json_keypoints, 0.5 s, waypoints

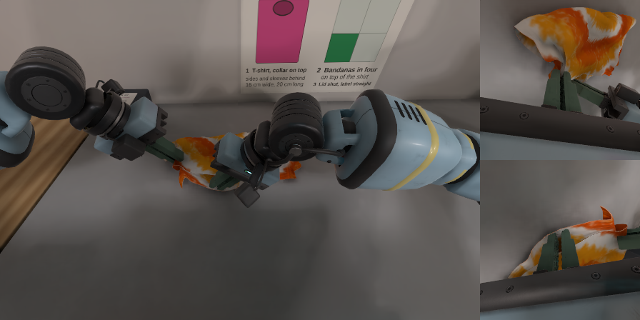R 513 44 20, 18 57 -80, -1 81 58, 7. L 543 127 68, 24 -51 -83, 0 -85 52, 3. Base. Head 0 45. Camera 239 0 360, 71 0 -71, 0 -100 0
{"right": {"points": [492.0, -25.0, 115.6, 513.2, 33.1, 11.9, 512.9, 54.8, 27.5]}, "left": {"points": [514.2, 188.1, 167.3, 542.8, 117.2, 74.1, 542.9, 136.8, 62.0]}, "base": [0.0, 0.0, 0.000], "head": [0.000, 0.785]}

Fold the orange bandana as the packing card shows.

{"right": {"points": [492.3, -24.8, 111.3, 513.2, 31.6, 6.5, 512.9, 55.2, 23.1]}, "left": {"points": [515.7, 193.0, 175.7, 544.3, 121.0, 83.0, 544.3, 143.1, 69.5]}, "base": [-0.3, -0.3, 0.000]}
